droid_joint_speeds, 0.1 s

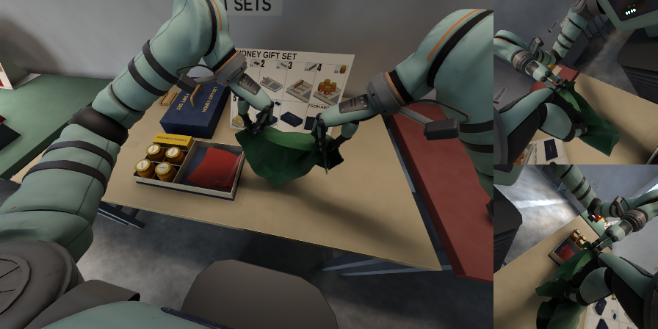R joints 70 46 -25 115 131 -111 26, 426 -79 243, 0 0 -100, 7 100 0, 0, tips 13 27 105, 17 40 105, 2 39 105. L joints 77 49 -34 106 139 -105 7, 441 71 252, 0 0 -100, 14 99 0, 0, tips 12 -28 104, 18 -38 104, 4 -40 104. Torso joints 202. Base. Camera 163 18 512, 56 16 -81, 22 -97 -4

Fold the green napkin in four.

[-0.25, -0.08, -0.01, -0.06, -0.24, 0.05, -0.25, 1.00, 0.000, 0.000, 0.000, 0.000, 0.000, 0.000, 0.000, 0.000, 0.000, -0.07, -0.16, -0.06, -0.26, -0.16, -0.02, -0.22, 1.00, 0.000, 0.000, 0.000, 0.000, 0.000, 0.000, 0.000, 0.000, 0.000, 0.000, 0.000, 0.000, 0.00]
